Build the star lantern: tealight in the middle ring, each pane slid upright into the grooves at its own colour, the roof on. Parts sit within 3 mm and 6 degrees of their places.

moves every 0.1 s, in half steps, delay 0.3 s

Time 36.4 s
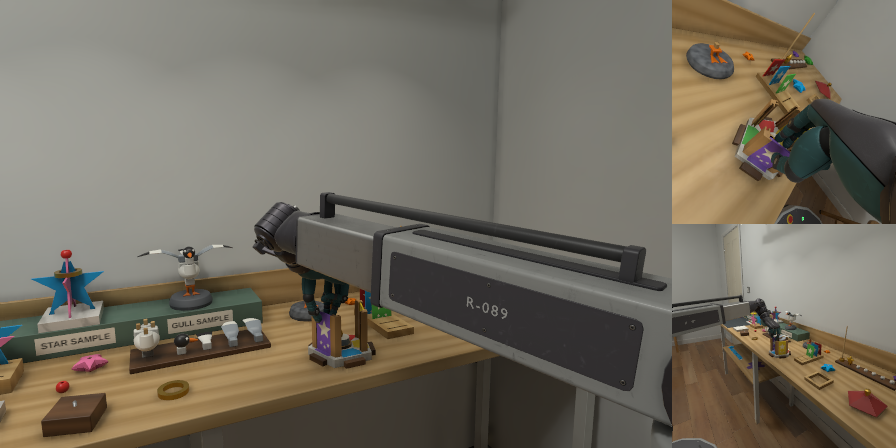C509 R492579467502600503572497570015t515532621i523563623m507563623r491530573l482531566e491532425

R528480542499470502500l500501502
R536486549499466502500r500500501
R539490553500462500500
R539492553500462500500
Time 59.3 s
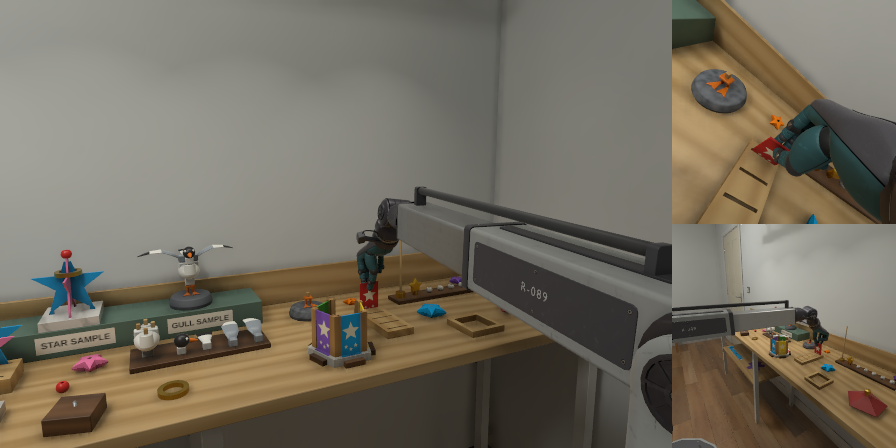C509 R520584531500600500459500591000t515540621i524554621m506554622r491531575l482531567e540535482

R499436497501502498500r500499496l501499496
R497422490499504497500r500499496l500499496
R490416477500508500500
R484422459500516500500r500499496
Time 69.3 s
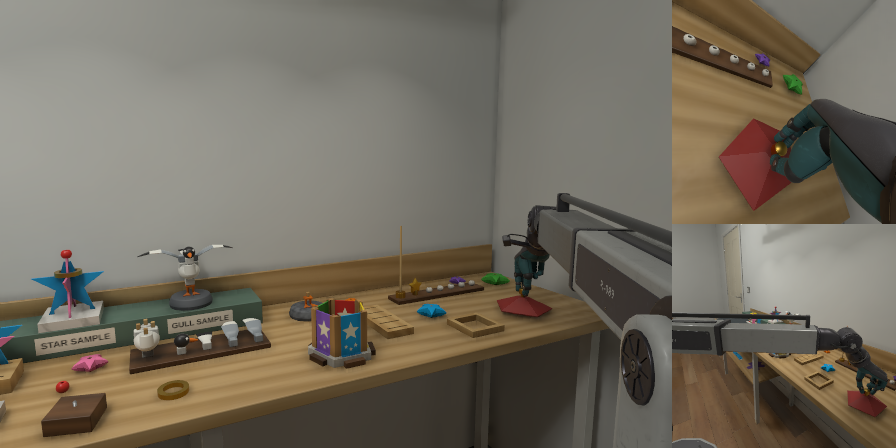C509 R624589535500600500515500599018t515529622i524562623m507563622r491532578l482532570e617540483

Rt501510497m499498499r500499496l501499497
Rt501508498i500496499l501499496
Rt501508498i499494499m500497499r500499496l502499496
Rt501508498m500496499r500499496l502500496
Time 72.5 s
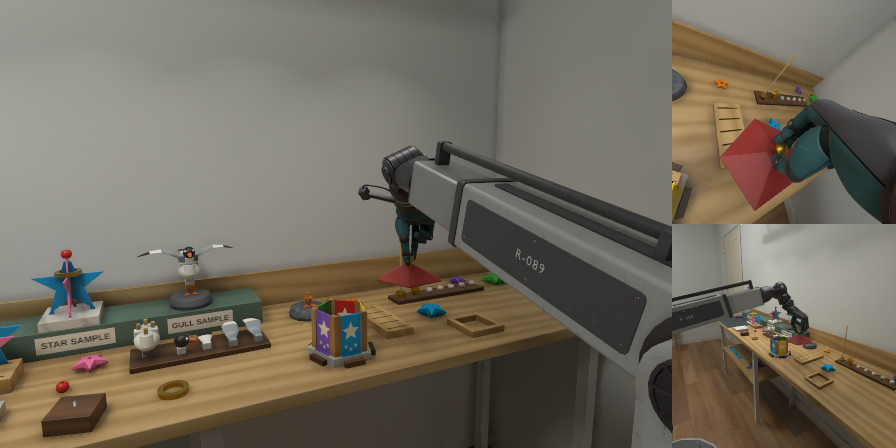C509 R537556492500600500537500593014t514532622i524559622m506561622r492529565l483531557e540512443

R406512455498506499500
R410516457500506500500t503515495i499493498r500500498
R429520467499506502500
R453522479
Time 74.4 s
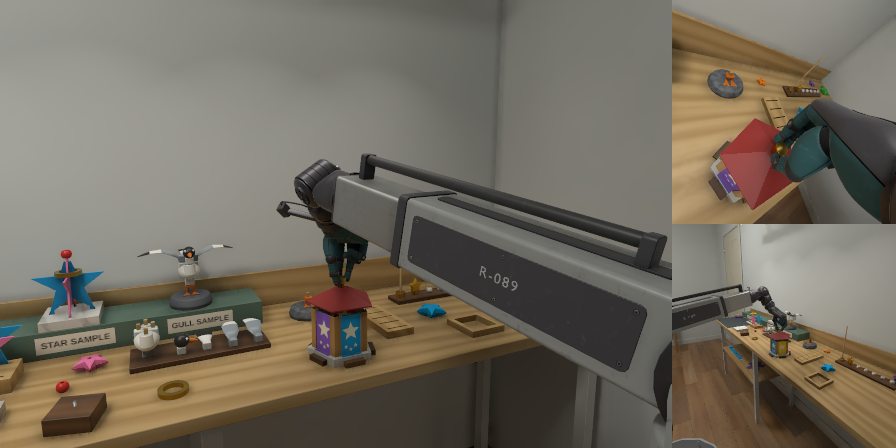C509 R501562475500600500545500589014t515532622i524560622m507561622r492529564l483531556e506518428

R499502502498496499500
R498504504498492499500
R498506504
R499506502
R499508502
R501510503
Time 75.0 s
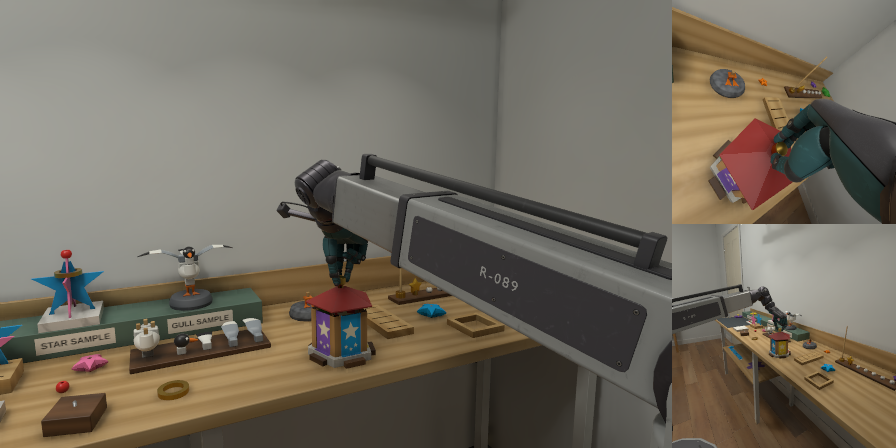C509 R501563475500600499543501590014t515532622i524560622m507561622r492529564l483531556e506518428

hold
hold
hold
R500502500
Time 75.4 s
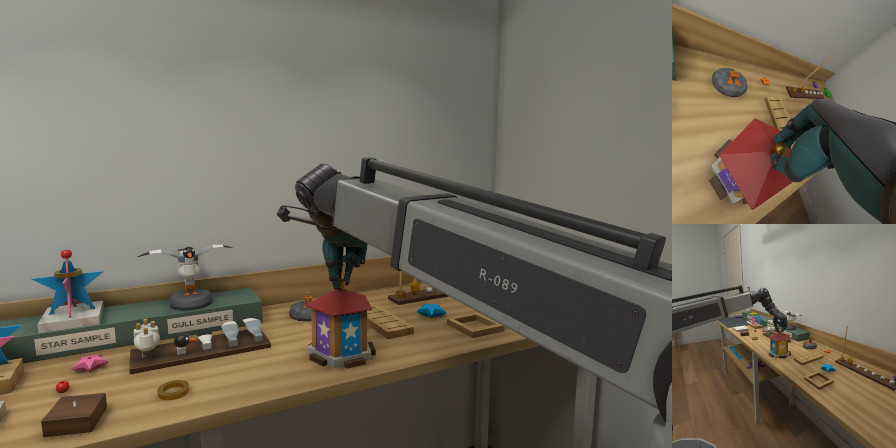C509 R501565475500600499542501591014t515532622i524560622m507561622r492529564l483531556e506520428

R500506500
hold
hold
hold
Rt501505499i499498500m500497499r500500499
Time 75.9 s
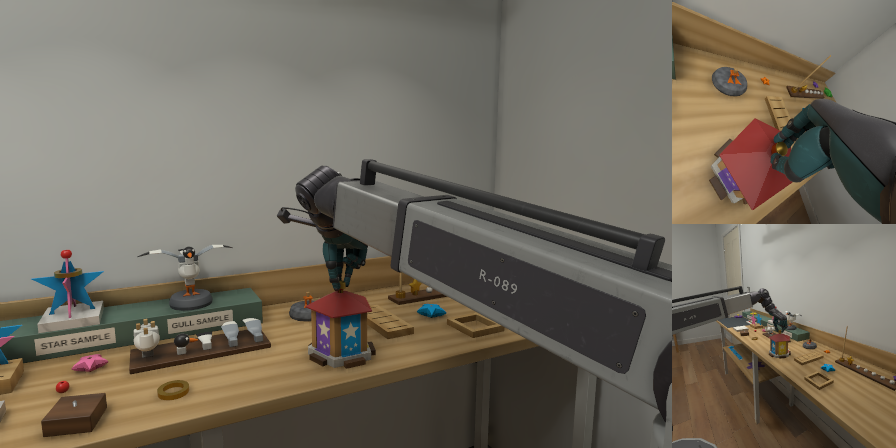C509 R501565475500600499542501591014t515532622i524560622m507561622r492529564l483531556e506520428

Rt499500500i500499500m500499500r500500499
R499498502t500499500i500501500m500501500r499500500
Rm500501500r499500500
Rt500500499i500501500m500502499r500500499
R502498501t500499500i500502501m500502500r500500499
R502480501t500495500i500506501m500505500r500500501l500500501
R502460501t500493500i500512501m500508501r500501507l499500505
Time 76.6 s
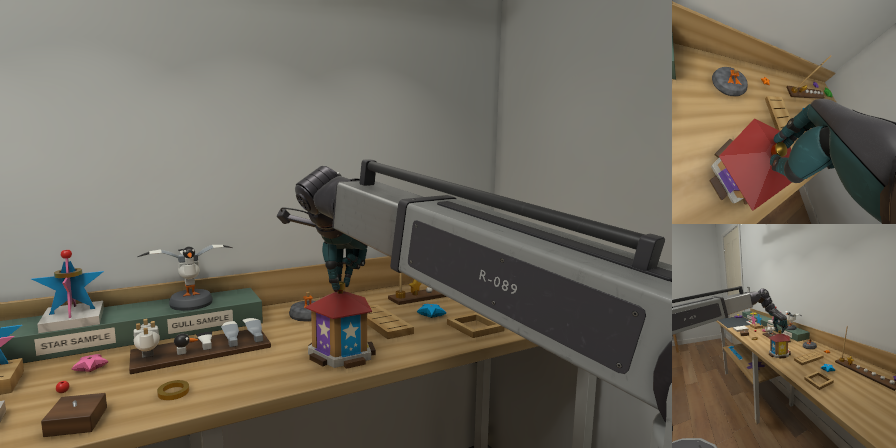C509 R501565475500600499542501591017t515529622i524561623m507563623r492529564l483531556e506520428

R503446497t500491500i500513501m500511501r500501506l500499508
R507440488t500491500i500513500m500511500l499501507
R517446470t500494500i500509500m500507500r499502507l500501507
R524460456i499504499r499502507
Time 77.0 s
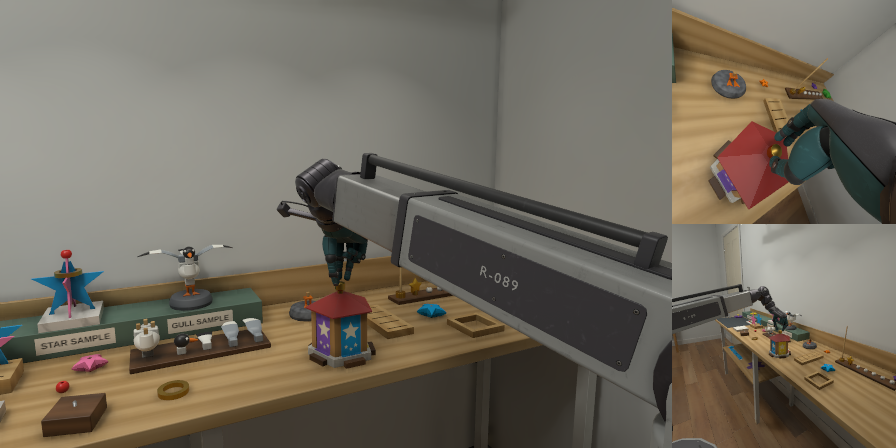C509 R501561475500600499542501591026t515526622i524566623m507567623r492529566l483531557e506516428

R524478458i499499499r499500505l500501504
R517490468r500500502
R509498484r500500501l500501504
hold
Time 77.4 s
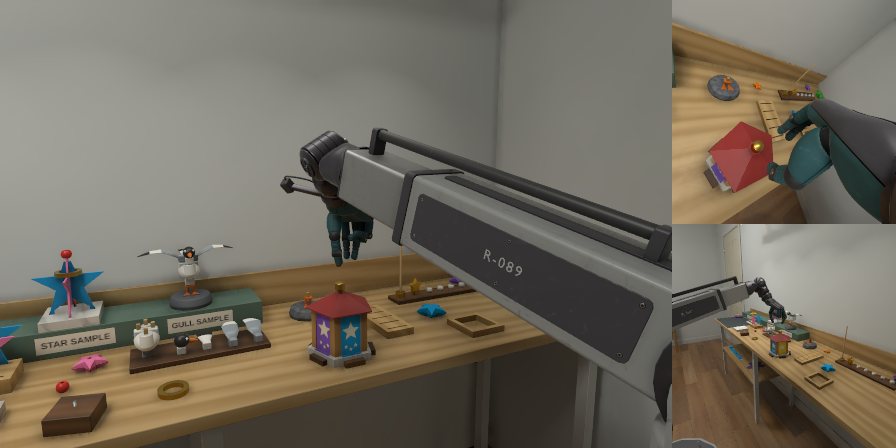C509 R504549469500600499542500591046t515518622i524579624m507578623r492531575l482531566e510507422

Rl500500502
Rl500500501
hold
hold
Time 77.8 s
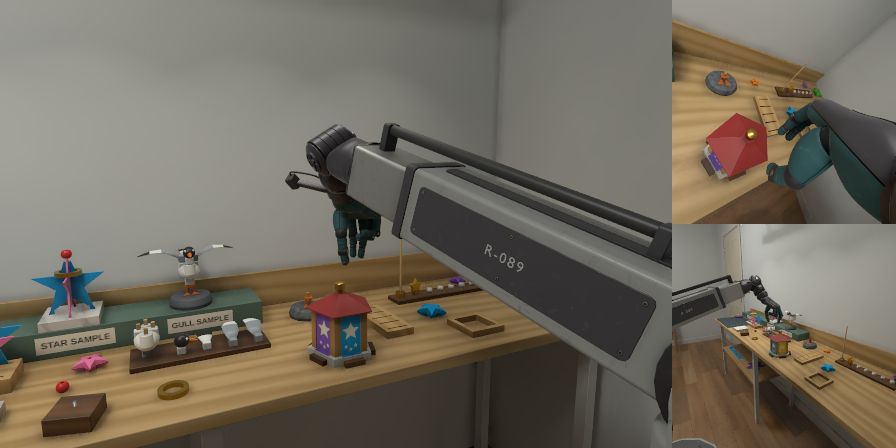C509 R507548464500600499542500591045t515517622i523577623m507578623r491531578l482532570e512506418

hold
hold
hold
hold
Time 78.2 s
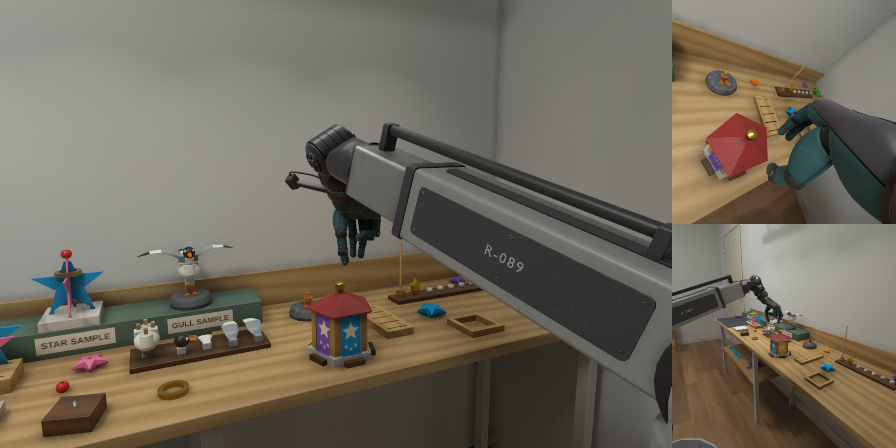C509 R507548464500600499542501591045t515517622i523577623m507578623r491531578l482532570e512506418

hold
hold
hold
hold
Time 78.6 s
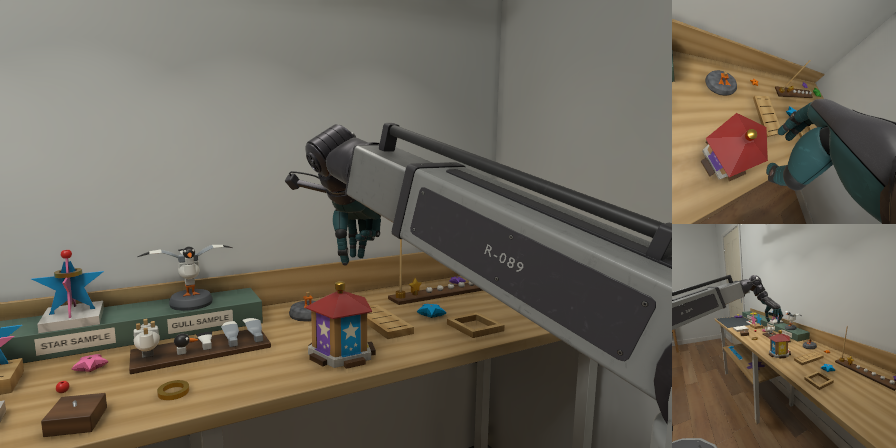C509 R507548464500600499542501591045t515517622i523577623m507578623r491531578l482532570e512506418

done
